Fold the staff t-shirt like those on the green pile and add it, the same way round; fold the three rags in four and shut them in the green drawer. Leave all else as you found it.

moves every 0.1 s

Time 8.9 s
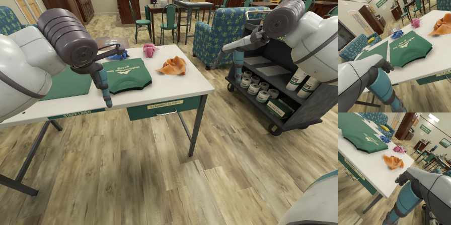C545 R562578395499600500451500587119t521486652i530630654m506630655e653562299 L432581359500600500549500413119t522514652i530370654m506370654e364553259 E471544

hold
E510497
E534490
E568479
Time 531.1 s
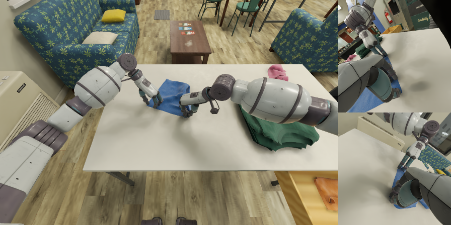C555 R519652355499600500408499540000t521548654i531563655m506561655e639581286 L469654373502600499409502541028t522466653i530418655m506418654e386611297 E500555

L502503499t500496500i500505500m500505500
L503503499i500505500
L503503499t500497500i500505500m500505500
L503503499t500497500i500505500m500505500
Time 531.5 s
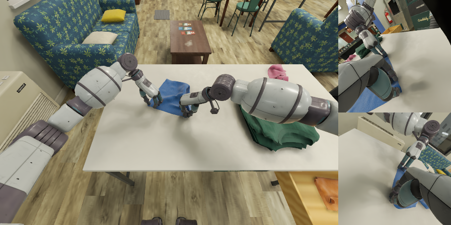C555 R519652355499600500408499540000t521548654i531563655m506561655e639581286 L470654373501600499409502541020t522463653i530423655m506423654e386611297 E500555

L503503498i500505500m500505500
L503504498t500497500i500506500m500505500
L503504498t500497500i500505500m500505500
L503503498t500496500i500506500m500505500
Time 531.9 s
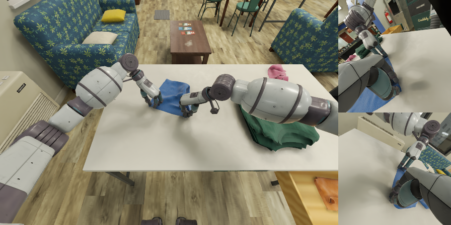C555 R519652355499600500408499540000t521548654i531563655m506561655e639581286 L472654372502600499409502541010t521460653i530430655m506429654e387611297 E500555

L503503499t500496500i500506500m500505500
L502504499t500496500i500506500m500505500
Lt500496500i500506499m500505500
Lt500496500i500505499m500505500
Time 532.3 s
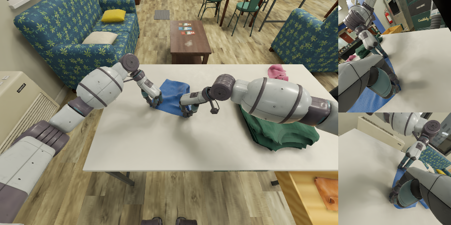C555 R519652355499600500408499540000t521548654i531563655m506561655e639581286 L472654372502600499409502541000t521456653i530436655m506435655e387612297 E500555

Lt500496500m500505500
Lt500499500i500502499m500501500
Lt501493498i499507498m500502499
Lt501486496i499511496m501504498
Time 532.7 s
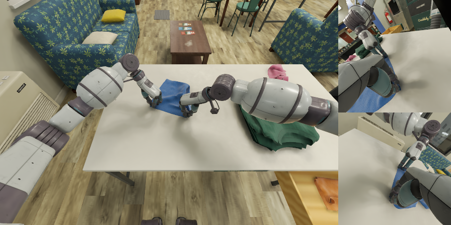C555 R519652355499600500408499540000t521548654i531563655m506561655e639581286 L472654372502600500409502541000t521455653i530437655m506438655e387612297 E500555

Lt502482494i499514495m501506497
hold
hold
hold
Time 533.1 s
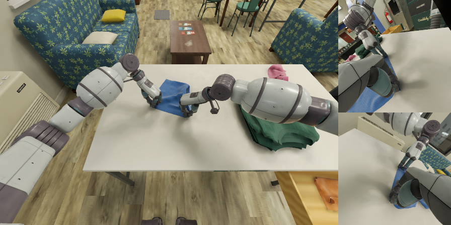C555 R519652355499600500408499540000t521548654i531563655m506561655e639581286 L472654372502600500409502541000t520454653i530440654m506440654e387612297 E500555

R500499501 L500502500
R500496501 L500499500
R500492502 L500493501
R500488502 L500486502
